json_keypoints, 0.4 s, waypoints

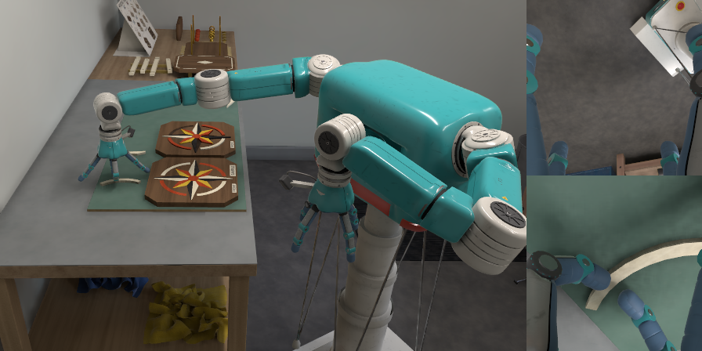R 602 -488 25, 0 1 -100, 21 98 0, 14, tips 0 -13 111, 92 0 112, 0 14 111, -93 0 111. L 405 206 199, 0 0 -100, 0 -100 0, 126, tips 0 73 123, 73 0 123, 0 -73 123, -73 0 123. Base. Camera 972 802 793, -49 -71 -50, -84 54 5
{"right": {"points": [602.6, -488.6, 145.3, 598.9, -504.3, 25.2, 606.0, -471.6, 25.3], "thumb": [0.0, -13.2, 110.8], "index": [92.1, 0.0, 112.1], "middle": [0.0, 13.7, 111.5], "ring": [-92.9, 0.0, 111.5]}, "left": {"points": [405.0, 205.5, 318.6, 404.8, 132.5, 198.6, 404.8, 278.6, 198.6], "thumb": [0.0, 72.7, 123.1], "index": [72.8, 0.0, 123.1], "middle": [0.0, -72.8, 123.1], "ring": [-72.8, 0.0, 123.1]}, "base": [0.0, 0.0, 0.000]}

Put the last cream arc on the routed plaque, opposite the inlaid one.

{"right": {"points": [602.8, -488.0, 130.7, 598.8, -503.8, 10.6, 606.2, -471.0, 10.7], "index": [96.1, 0.0, 108.2], "middle": [0.0, 13.1, 111.7], "ring": [-95.9, 0.0, 108.5]}, "left": {"points": [404.9, 205.7, 318.5, 404.8, 132.7, 198.5, 404.8, 278.8, 198.5]}, "base": [0.2, 0.0, 0.000]}
